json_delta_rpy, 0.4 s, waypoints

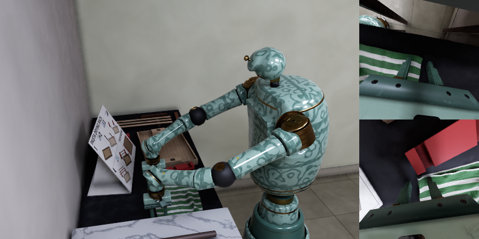R 587 -116 14, -4 1 -100, -100 1 4, 40. L 589 143 14, -4 1 -100, 100 -1 -4, 40. Base. Camera 625 1336 1002, -10 -91 -41, -99 13 -3

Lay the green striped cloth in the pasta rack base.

{"right": {"position": {"x": -0.6, "y": 0.2, "z": -2.5}, "grip": 0.03}, "left": {"position": {"x": 0.4, "y": 0.0, "z": -2.6}, "rotation": {"roll": 0.0, "pitch": -0.1, "yaw": 0.1}, "grip": 0.06}, "base": {"forward": 0.1, "left": -0.1, "turn_left": 0.0}}
